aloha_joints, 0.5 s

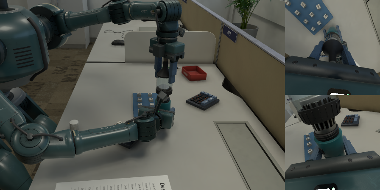R joints 56 18 -62 64 -51 47 -80, 571 66 55, 9 97 -22, 100 -10 0, 53. L joints 104 8 -92 54 -79 98 102, 569 47 188, 1 0 -100, 82 -57 1, 52. Torso joints 251. Base. Camera 694 -758 528, -21 87 -45, 97 25 2
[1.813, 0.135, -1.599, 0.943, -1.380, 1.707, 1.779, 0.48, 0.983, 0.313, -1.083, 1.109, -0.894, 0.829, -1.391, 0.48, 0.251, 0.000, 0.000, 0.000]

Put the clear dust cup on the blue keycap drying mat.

[1.883, 0.243, -1.534, 1.187, -1.323, 1.782, 1.674, 0.39, 0.983, 0.312, -1.083, 1.107, -0.896, 0.829, -1.394, 0.40, 0.250, 0.000, 0.000, 0.000]
